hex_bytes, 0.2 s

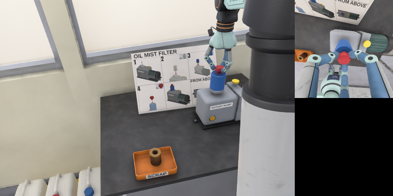R 256 401 755, 0 100 0, 97 0 -23, 29, tips 0 -23 145, 20 11 146, -17 13 145. Base. Camera 1408, -5 57 82, 100 8 0

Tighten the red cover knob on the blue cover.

8018068017F5805D2FE66800800800800811806800800800800800800
